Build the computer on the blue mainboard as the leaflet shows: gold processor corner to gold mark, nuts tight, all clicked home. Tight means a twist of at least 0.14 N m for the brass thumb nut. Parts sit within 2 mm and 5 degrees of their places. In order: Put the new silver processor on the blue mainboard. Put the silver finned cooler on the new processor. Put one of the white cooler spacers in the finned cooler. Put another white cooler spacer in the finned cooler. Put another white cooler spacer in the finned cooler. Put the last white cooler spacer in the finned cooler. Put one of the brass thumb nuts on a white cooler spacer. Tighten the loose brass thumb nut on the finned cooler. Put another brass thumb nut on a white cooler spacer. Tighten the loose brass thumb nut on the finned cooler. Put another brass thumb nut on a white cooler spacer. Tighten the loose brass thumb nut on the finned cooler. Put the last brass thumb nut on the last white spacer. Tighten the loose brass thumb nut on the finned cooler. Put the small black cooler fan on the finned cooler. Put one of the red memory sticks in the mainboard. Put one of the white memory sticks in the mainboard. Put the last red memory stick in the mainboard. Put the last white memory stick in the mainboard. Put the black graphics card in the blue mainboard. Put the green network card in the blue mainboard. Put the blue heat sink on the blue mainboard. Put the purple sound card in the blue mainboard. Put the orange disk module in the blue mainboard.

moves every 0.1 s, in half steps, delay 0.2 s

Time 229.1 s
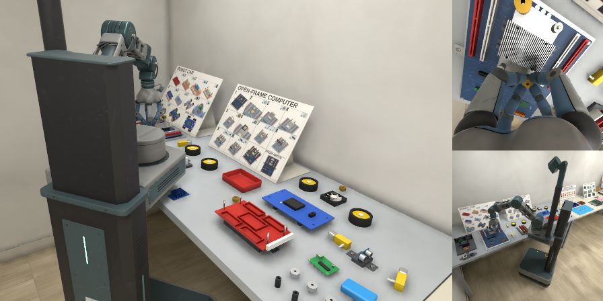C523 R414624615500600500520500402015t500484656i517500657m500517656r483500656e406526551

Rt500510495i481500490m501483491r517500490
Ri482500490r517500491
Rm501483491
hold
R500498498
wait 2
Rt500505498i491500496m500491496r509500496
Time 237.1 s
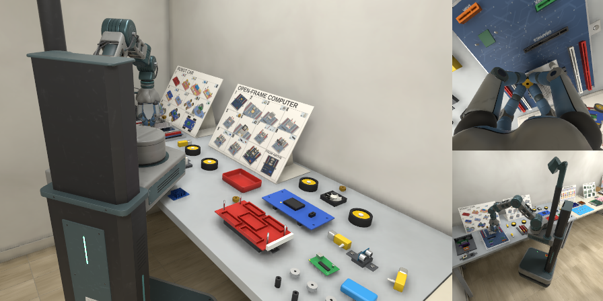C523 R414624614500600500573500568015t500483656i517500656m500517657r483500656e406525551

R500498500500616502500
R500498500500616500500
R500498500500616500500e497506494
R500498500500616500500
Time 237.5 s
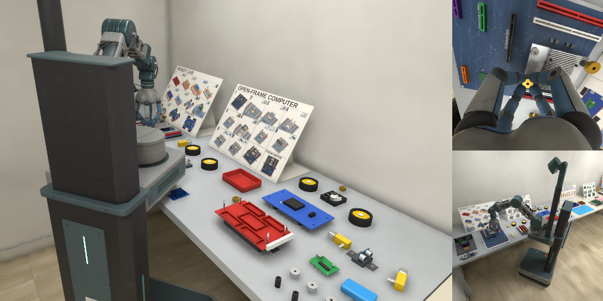C523 R414624614500600500599500489015t500483656i517500656m500517657r483500656e406525551

R500496500502616500500
R500498500500616500500
R500498500500604500500
R500498500500586500500t500515492e497508496
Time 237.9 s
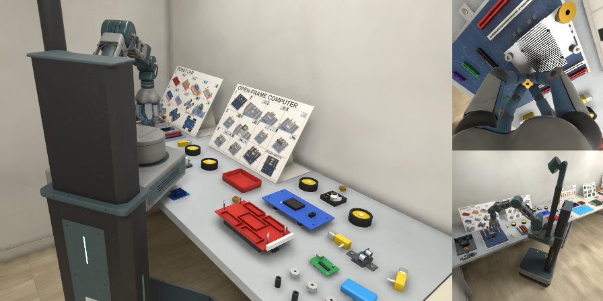C523 R414624614500600500556500417015t500483656i517500656m500517657r483500656e406526551

R500496500500558500500
R500498500502526500500
hold
R500496500500500500500
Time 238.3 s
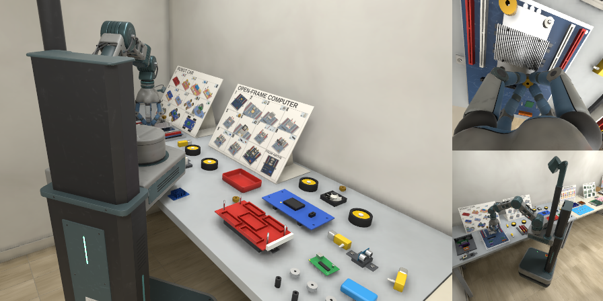C523 R414624615500600500514500401015t500483656i517500656m500517657r483500656e406527550

hold
hold
Rt500507497i487500494m500487493r513500494
Rt500499500i501500500m500499500r501500500
Rt500498500i502500500m500502500r498500500
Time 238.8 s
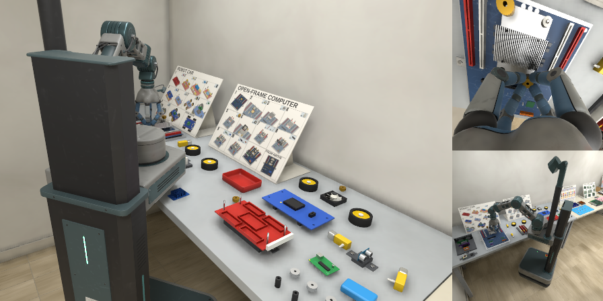C523 R414624614500600500514500401015t500483656i517500656m500517657r483500656e406527550

Rt500496500i504500500m500504500r496500500
hold
hold
Rt500498500i502500500m500503500r498500500
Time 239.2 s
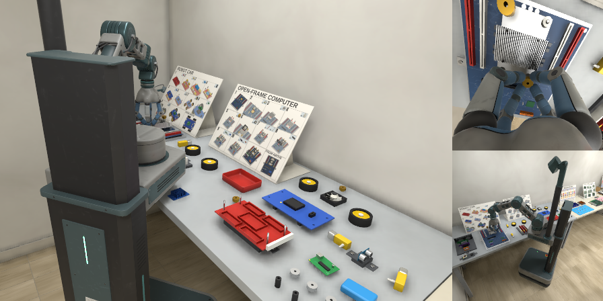C523 R414623615500600500514500401021t500480656i520500657m500520657r480500657e406527550

Rt500498500i502500500r497500500
R502498500i502500500
R502490500t500498500m500502500
R500488500500486500500t500499501
R500490498500458500500t500499501i501500501
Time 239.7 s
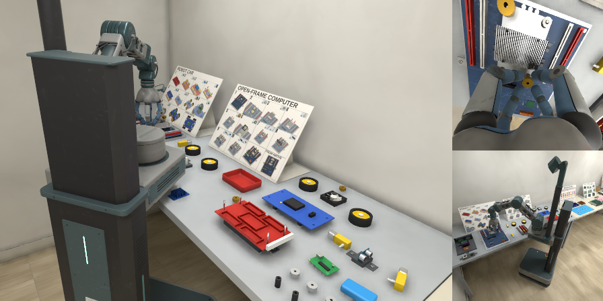C523 R414623615500600500514500401028t500477657i523500657m500524657r476500657e406526550

R500496498500428500500
R500498500500402500500
R500500500500388500500
R500500500500384500500e500504500
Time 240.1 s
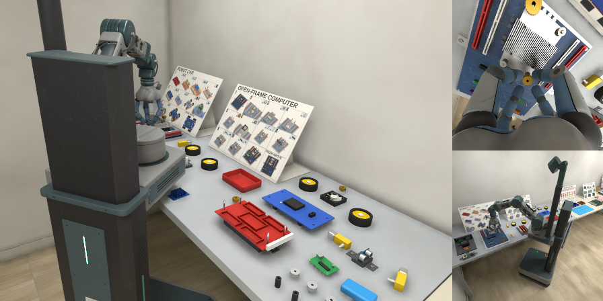C523 R414621614500600500560500420030t500476658i524500658m500525657r476500657e406525550

R500500500500384500500
R500500500500386500500
R502500500500386500500
R502500500500384500500
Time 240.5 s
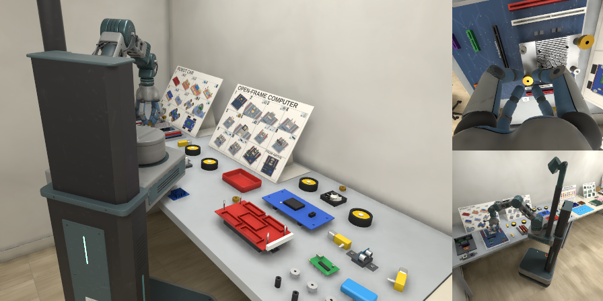C523 R414621615500600500598500482030t500476658i524500658m500525657r476500657e406525550

R500498500500384500500e500498498
R500500500500384500500
R500500500500384500500
R500500500500384500500
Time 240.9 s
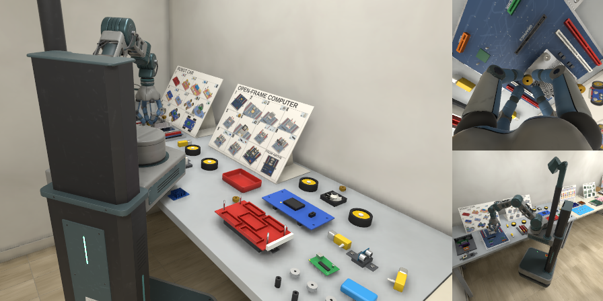C523 R414621614500600500570500571030t500476658i524500658m500525657r476500657e406524550

R500500500500384500500e500500500
R500500500500384500500
R500500500500386500500
R500500500500386498500
